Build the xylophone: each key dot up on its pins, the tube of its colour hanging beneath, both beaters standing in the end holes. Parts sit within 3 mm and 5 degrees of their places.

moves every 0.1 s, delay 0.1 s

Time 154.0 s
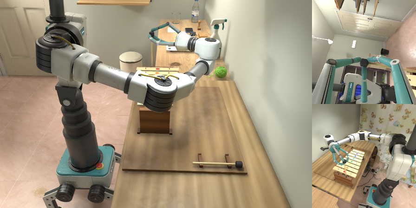C536 R497602532418500557480594471021t500484699i515509699m485509699e504610418

R499501502501500500500
R498502503
R497505504501500500500
R497506505501500500500
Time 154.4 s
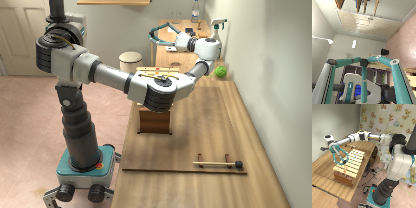C536 R497603533418499557480594472021t500484699i515509699m485509699e504611418

R497505504
hold
Ri485493495m513491495
hold
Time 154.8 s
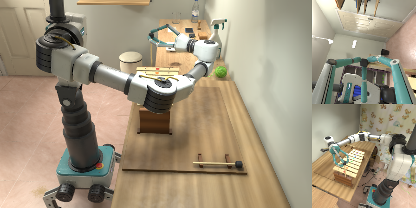C536 R496605534418499557480594473021t500484699i515509699m485509699e503613419

hold
R497501501
R496502501
R495503501
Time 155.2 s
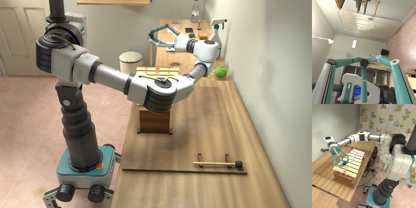C536 R496605534418499557480594473021t500484699i515509699m485509699e503613419

R495503501
R497504502
R498505502
Ri487494495m514494495
